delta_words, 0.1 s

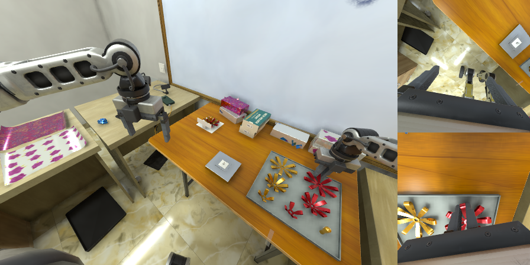R 507 495 309, 0 100 0, 89 0 -45, 11. L -153 269 306, 0 100 0, 97 0 -24, 110. Base. Camera 523, 0 65 76, 100 0 0

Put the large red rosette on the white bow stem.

R left 6 up 33 away 2 tipaway 0 close 4 L right 0
